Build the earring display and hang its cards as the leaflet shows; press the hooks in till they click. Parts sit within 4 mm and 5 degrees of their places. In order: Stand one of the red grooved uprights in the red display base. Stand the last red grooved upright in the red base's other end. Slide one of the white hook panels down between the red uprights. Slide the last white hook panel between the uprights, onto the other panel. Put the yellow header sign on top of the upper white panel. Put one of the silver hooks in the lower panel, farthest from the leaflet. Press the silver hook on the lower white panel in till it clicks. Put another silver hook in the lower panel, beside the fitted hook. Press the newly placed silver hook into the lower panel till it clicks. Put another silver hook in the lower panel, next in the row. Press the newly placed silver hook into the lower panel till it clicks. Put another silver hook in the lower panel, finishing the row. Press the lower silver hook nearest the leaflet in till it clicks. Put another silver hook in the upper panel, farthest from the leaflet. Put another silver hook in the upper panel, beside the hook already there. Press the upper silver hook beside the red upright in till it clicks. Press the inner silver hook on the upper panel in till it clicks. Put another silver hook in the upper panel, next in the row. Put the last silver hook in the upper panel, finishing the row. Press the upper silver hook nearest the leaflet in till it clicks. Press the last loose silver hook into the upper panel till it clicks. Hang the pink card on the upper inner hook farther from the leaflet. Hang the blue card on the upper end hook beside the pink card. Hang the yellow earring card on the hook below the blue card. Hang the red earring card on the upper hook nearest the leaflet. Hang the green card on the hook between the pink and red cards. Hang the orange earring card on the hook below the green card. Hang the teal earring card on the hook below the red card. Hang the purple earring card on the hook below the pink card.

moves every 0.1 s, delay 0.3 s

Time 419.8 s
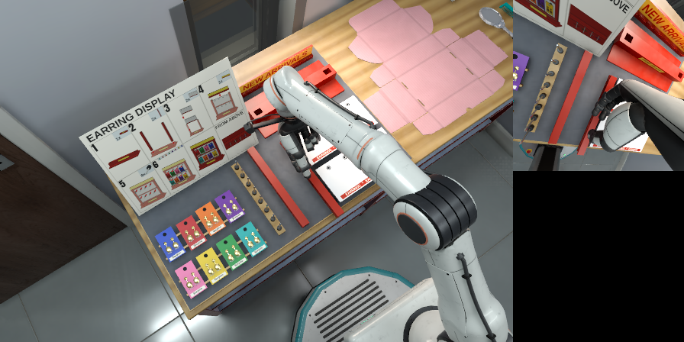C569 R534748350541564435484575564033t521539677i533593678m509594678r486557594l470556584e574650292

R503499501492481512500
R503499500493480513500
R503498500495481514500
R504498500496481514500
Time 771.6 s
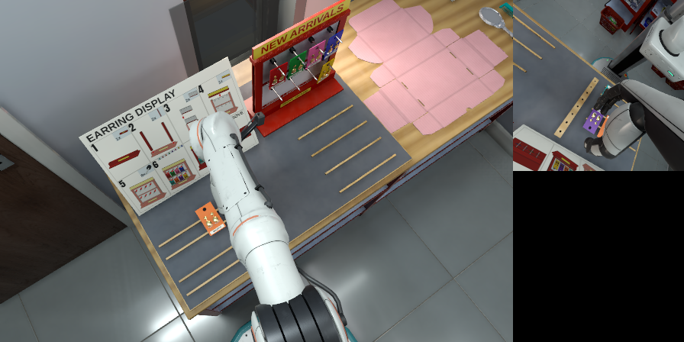C569 R482739329479593529554536424070t521520677i534612678m509612678r486557594l470556584e508626248

R476518482489500493500
R484515488492500495500
R490512492494500497500
R495508495496500498500
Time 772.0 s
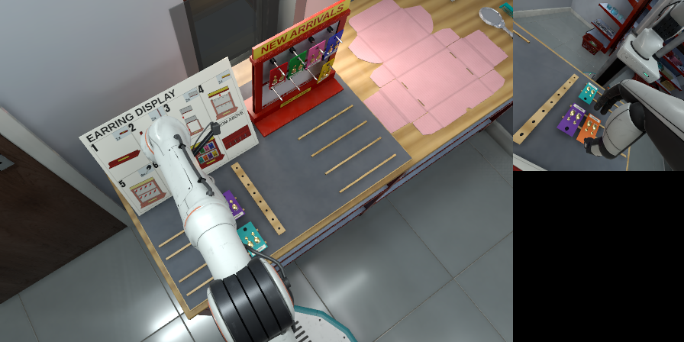C569 R469748318495600508557509418070t521520677i534612678m509612678r486557594l470556584e496640256

R497505497498500499500
hold
hold
hold
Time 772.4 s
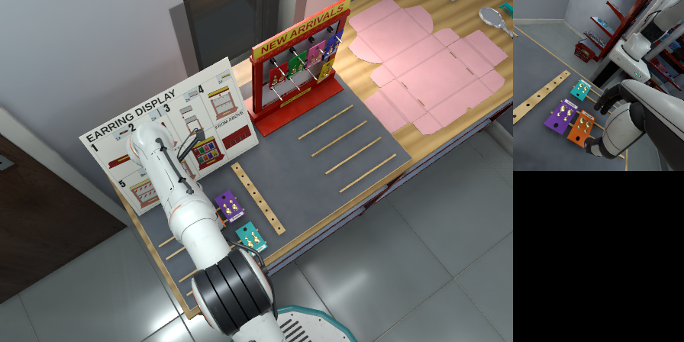C569 R465752314500600500557499418070t521520677i534612678m509612678r486557594l470556584e492646259

hold
hold
hold
R502500500
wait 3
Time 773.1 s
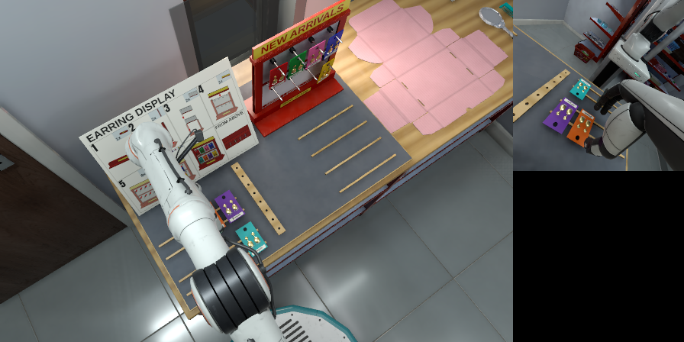C569 R464753314500600500557499418070t521520677i534612678m509612678r486557594l470556584e492647259

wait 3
R501505499
R501511499
R501517499
R501518499
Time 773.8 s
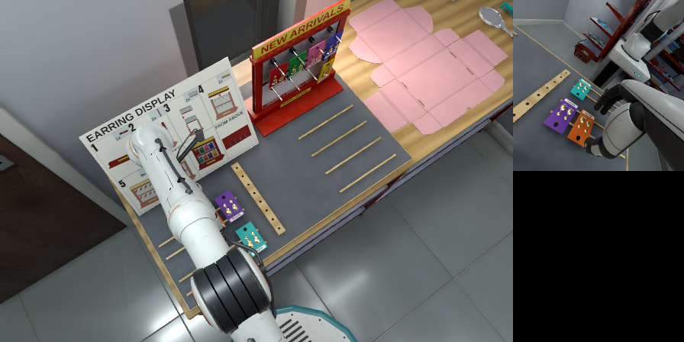C569 R465753314500600500557500418070t521520677i534612678m509612678r486557594l470556584e492647260

R501513499
R501506500
hold
R501500499
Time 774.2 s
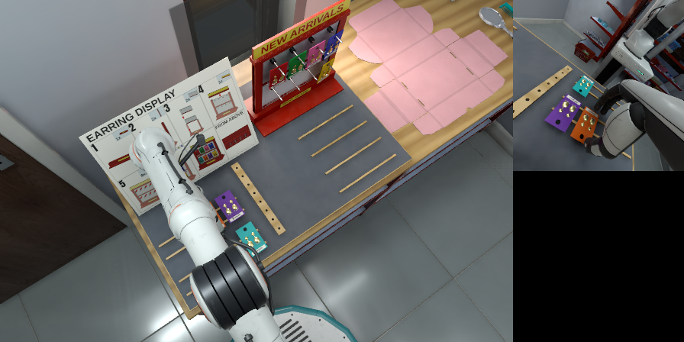C569 R465761314501600499557499418070t521520677i534612678m509612678r486557594l470556584e491650261

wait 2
Rt500503500i500497500m500497500
Rt500505500i500495500m500495500
hold
Rt500505500i500495500m500495500
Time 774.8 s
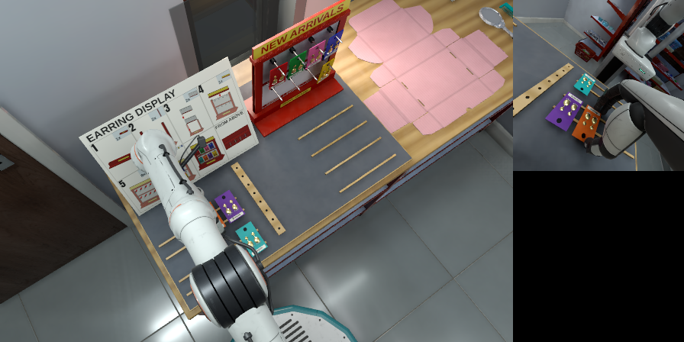C569 R465761314500600500557500418070t521521676i534612678m509612678r486557594l470556584e491650261

Rt500499500i500495500m500500499
Ri500495500
Rt500503500i500499500m500498500
Rt501509499i499497499m500495499r500500497l500500498
